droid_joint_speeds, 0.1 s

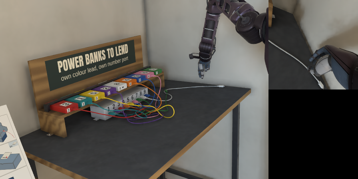R joints 37 127 -127 102 -145 23 -24, -106 -617 907, 1 0 -100, -59 -81 -1, 13, tips 13 27 104, 20 53 105, 5 52 105, -8 34 55, -18 33 50. Torso joints 692. Base. Camera 978 532 1322, -47 -83 -29, -85 51 -9

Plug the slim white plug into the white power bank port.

[0.05, -0.03, -0.06, -0.03, -0.02, -0.02, 0.01, 0.88, -0.011, -0.097, 0.034, 0.010, 0.055, 0.022, 0.000, 0.048, 0.025, 0.000, -0.004, 0.034, -0.007, 0.000, 0.031, 0.000, 0.000, 0.000, 0.00]
